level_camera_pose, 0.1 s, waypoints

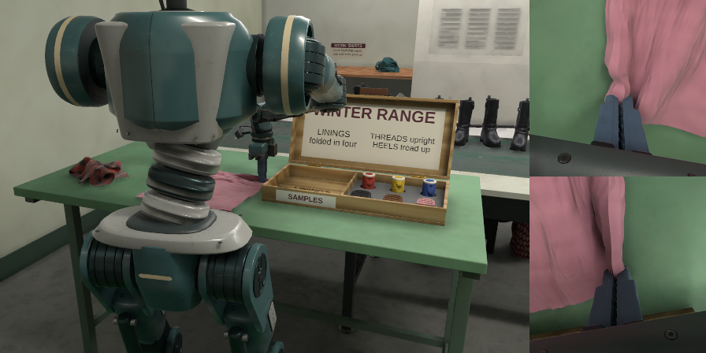R -8 479 1443, 1 100 1, 35 -1 94, 2. L -254 479 1533, 1 100 0, -33 0 -94, 2. Base. Camera 493, 0 31 95, 100 0 0
R498620611501600501535499594002 L437620633501600500467500406002 B500500500

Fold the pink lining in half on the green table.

R498622610502600500535500594000 L436622632501600499467500406000
